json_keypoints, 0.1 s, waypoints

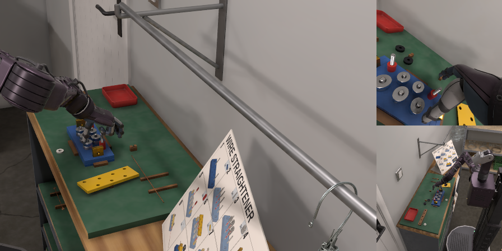R 409 -229 77, 3 14 -99, 100 -8 2, 81, tips 12 -10 103, 20 89 104, 5 89 105, -8 34 55, -18 33 50. Base. Camera -47 -1505 841, 44 76 -47, 87 -48 3
{"arm": {"points": [405.8, -245.4, 195.6, 359.2, -225.2, 75.8, 459.4, -233.1, 77.7], "thumb": [12.4, -10.0, 103.2], "index": [19.7, 89.2, 103.9], "middle": [5.1, 89.2, 105.0], "ring": [-8.5, 33.7, 55.1], "little": [-18.1, 33.0, 50.2]}, "base": [0.0, 0.0, 0.000]}

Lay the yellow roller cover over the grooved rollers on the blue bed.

{"arm": {"points": [407.7, -245.5, 197.4, 361.3, -225.4, 78.4, 457.4, -232.8, 78.7], "thumb": [12.4, -3.4, 104.3], "index": [19.6, 82.6, 104.9], "middle": [5.0, 82.6, 104.9], "little": [-17.7, 33.1, 50.0]}, "base": [0.2, 0.4, 0.000]}
